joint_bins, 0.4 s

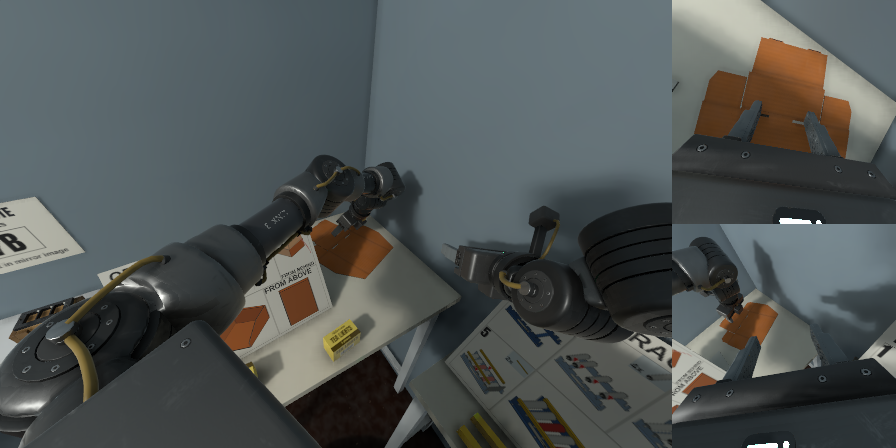R joints 116 9 -104 124 -56 -42 -7, 534 51 285, 71 49 -51, 52 -85 -8, 70. L joints 91 15 -128 38 -81 0 24, 666 451 65, 1 54 -84, 100 -2 0, 60. Torso joints 747. Base. Head 38 38. Camera 120 53 606, 63 48 -61, 61 -79 0

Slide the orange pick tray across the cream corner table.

130 128 127 129 124 136 128 162 128 128 128 128 128 128 128 139 128 128 128 128 128 128
